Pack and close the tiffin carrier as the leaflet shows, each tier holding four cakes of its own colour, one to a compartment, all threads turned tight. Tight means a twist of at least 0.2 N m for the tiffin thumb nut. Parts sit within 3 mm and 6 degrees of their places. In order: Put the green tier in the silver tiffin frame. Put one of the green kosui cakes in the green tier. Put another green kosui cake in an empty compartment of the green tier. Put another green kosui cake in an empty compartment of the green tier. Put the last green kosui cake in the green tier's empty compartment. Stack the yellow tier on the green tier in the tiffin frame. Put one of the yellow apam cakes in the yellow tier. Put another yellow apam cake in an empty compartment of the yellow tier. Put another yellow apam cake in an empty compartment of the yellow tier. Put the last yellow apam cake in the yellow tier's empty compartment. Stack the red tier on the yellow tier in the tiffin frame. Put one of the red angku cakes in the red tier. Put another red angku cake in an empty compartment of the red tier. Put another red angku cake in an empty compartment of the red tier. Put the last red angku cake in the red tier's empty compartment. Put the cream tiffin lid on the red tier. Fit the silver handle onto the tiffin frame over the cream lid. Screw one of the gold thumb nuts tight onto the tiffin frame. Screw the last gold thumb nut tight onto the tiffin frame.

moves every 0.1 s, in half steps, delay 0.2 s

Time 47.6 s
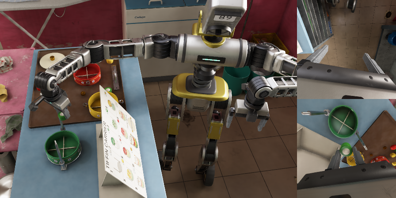C546 R420747458510598514418500558037e447705512 L600735437500600500599500489110e669689455

R499600498
R499602498
R502598499
R500592500
R500576500
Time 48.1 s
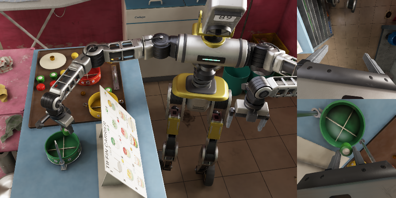C546 R420773458510598515418500558037e447711514 L600735437500600500599500489110e669689455

R500558500
R500542500
R498532501
R500520500
R500506500500500500510
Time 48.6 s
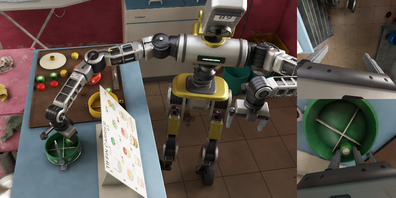C546 R420790458510598514418500558037e448717511 L600735437500600500599500489110e669689455

R500500500500500500509
hold
hold
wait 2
R500482500
R500462500
